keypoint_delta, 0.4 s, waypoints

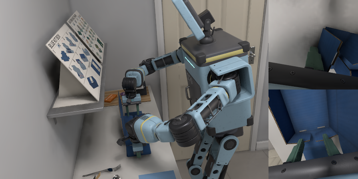R -97 807 1349, -2 100 1, -99 -2 -10, 50. L -74 870 1032, -1 99 17, -7 -17 98, 0. Base. Camera 1759, -5 43 90, 99 11 0

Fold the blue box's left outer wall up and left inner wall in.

R501513501507500500498501499 L497459529502503485502501484 B500500500
